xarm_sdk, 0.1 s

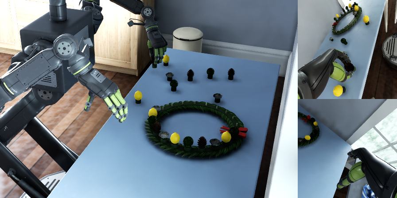R 380 -411 1076, 0 0 -100, 100 0 0, 96, tips 15 -12 123, 21 106 124, 4 106 125, -13 107 122, -28 104 102. L 262 449 847, 0 -1 -100, -73 68 -1, 25, tips 15 -27 124, 24 -68 125, 7 -67 125, -10 -40 60, -21 -40 55. Base. Camera 847 -1455 1775, -26 83 -50, 95 31 2
right.set_servo_cartesian([379.9, -410.7, 1076.5, -179.9, 0.0, 90.0])
right.set_gripper_position(850)
right.move_thumb(15.0, -12.0, 123.1)
right.move_index(21.1, 105.7, 124.2)
right.move_middle(4.0, 106.3, 125.3)
right.move_ring(-12.5, 106.7, 121.6)
right.move_little(-28.1, 104.4, 102.2)
left.set_servo_cartesian([262.3, 449.2, 847.0, -179.3, -0.4, -133.1])
left.set_gripper_position(225)
left.move_thumb(15.1, -27.4, 124.0)
left.move_index(24.3, -68.5, 125.1)
left.move_middle(6.6, -67.1, 125.0)
left.move_ring(-9.7, -39.9, 59.8)
left.move_little(-21.1, -39.8, 54.6)
base.move(0.0, 0.0, 0.0)

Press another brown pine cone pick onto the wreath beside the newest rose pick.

right.set_servo_cartesian([380.1, -410.6, 1076.4, -179.9, 0.0, 90.0])
left.set_servo_cartesian([262.0, 449.3, 848.2, -179.3, -0.5, -133.1])
left.set_gripper_position(93)
left.move_thumb(18.0, -53.6, 114.7)
left.move_index(22.1, -54.0, 121.1)
left.move_middle(6.0, -53.6, 119.9)
left.move_ring(-9.7, -40.9, 57.3)
left.move_little(-20.9, -39.8, 53.5)
base.move(0.2, -0.1, 0.0)
